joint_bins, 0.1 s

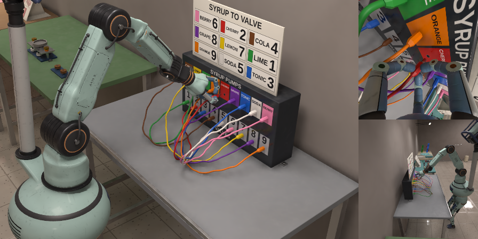R joints -7 22 112 72 -17 -13, 626 7 208, 73 -18 -66, 29 -79 53, 14, tips 0 -16 132, 12 6 132, -13 8 132. Torso joints 305. Base. Camera -477 -1204 1101, 52 68 -52, 79 -61 0

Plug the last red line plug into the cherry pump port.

130 129 125 133 132 122 1 128 128 128 128 128 128 128 128 128 128 128 128 128
